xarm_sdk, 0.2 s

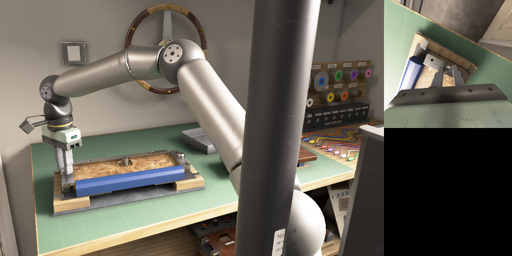R 602 288 925, 0 0 -100, 87 49 0, 22. Base. Camera -284 346 1333, 84 -43 -32, -45 -89 2
arm.set_servo_cartesian([601.9, 287.9, 925.3, 179.9, 0.2, 119.3])
arm.set_gripper_position(170)
base.move(0.0, 0.0, 0.0)

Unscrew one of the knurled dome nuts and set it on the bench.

arm.set_servo_cartesian([601.8, 287.8, 925.2, 179.9, 0.1, 148.2])
arm.set_gripper_position(1)
base.move(0.0, 0.1, 0.0)
